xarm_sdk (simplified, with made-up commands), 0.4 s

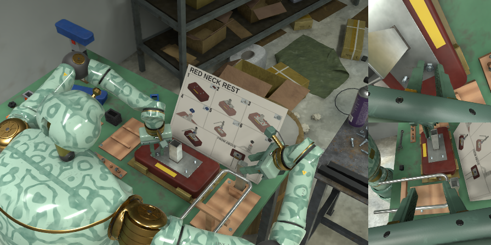R 470 -295 261, -7 74 -67, 100 9 -1, 47. L 459 69 70, 0 0 -100, -73 68 0, 21. Base. Camera -290 -664 1298, 54 44 -72, 61 -79 -2
right.set_servo_cartesian([469.8, -295.3, 261.4, -179.5, -47.7, 94.8])
right.set_gripper_position(359)
left.set_servo_cartesian([459.4, 69.2, 69.7, -179.7, 0.0, -133.0])
left.set_gripper_position(161)
base.move(0.0, 0.0, 0.0)

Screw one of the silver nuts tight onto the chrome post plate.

right.set_servo_cartesian([469.9, -295.4, 261.2, -179.5, -47.7, 94.8])
left.set_servo_cartesian([459.3, 69.5, 69.8, -179.5, -0.4, -80.2])
